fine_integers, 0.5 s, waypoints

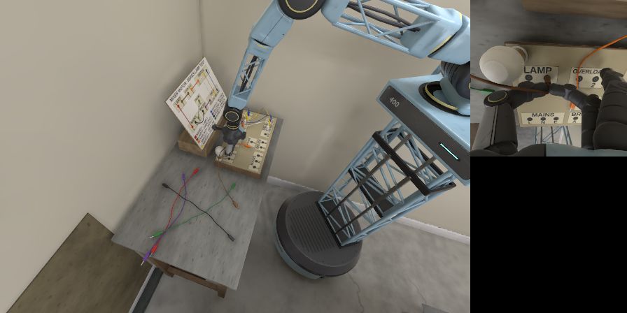R 602 -345 879, -4 -5 -100, -54 -84 6, 0, tips 0 -14 157, 30 103 173, 0 10 160, -30 98 175. Base. Camera 820 333 1732, -20 -58 -79, -96 26 6
60233,-34514,87863,29567,-8727,-379,50,0,-1380,15715,3034,10251,17267,0,1000,15999,-3034,9809,17486,0,0,0

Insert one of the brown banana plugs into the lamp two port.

60152,-34519,86667,29554,-8714,-446,0,0,-593,15214,3034,10279,17178,0,-457,15059,-3034,10140,17261,0,-1,-1
